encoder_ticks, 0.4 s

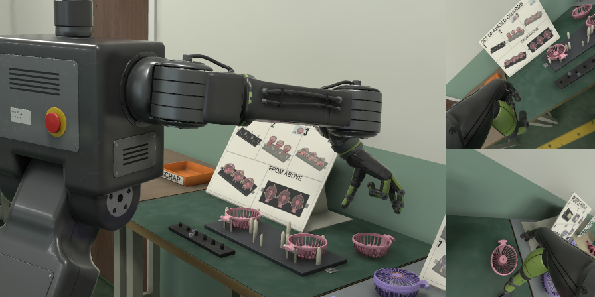R joints 82 40 -97 74 51 -85 103, 599 -351 119, -2 -1 -100, 45 -89 0, 96, tips 15 -12 123, 23 106 124, 6 106 125, -10 40 66, -21 39 60. L joints 92 73 -103 127 59 -52 45, 428 240 175, -1 -1 -100, -94 34 1, 11, tips 18 -28 107, 18 -66 108, 6 -43 74, -10 -40 66, -21 -39 60. Torso joints 462. Base. Camera -744 -795 555, 82 52 -22, 54 -84 3
2983,2502,946,2887,2627,1080,3225,96,15,-12,123,23,106,124,6,106,125,-10,40,66,-21,39,60,3097,2875,879,3496,2722,1453,2564,11,18,-28,107,18,-66,108,6,-43,74,-10,-40,66,-21,-39,60,462,0,0,2048

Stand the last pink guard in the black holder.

2952,2471,952,2820,2624,1073,3278,96,16,-12,123,23,106,124,6,106,125,-10,40,66,-21,39,59,3097,2876,879,3497,2722,1452,2564,12,18,-28,107,18,-65,108,6,-43,74,-10,-40,65,-21,-39,60,462,0,0,2048
